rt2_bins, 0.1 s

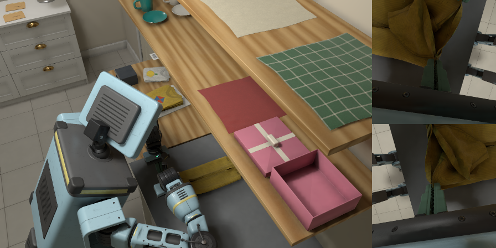R 349 -72 100, 4 32 -95, 100 1 4, 3. L 367 54 95, 3 -31 -95, -100 0 -4, 4. Base. Camera 83 -955 1449, 27 65 -71, 91 -40 -2

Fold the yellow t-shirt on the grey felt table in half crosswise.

0 134 128 137 128 126 128 242 133 128 136 128 125 128 255 128 128 128
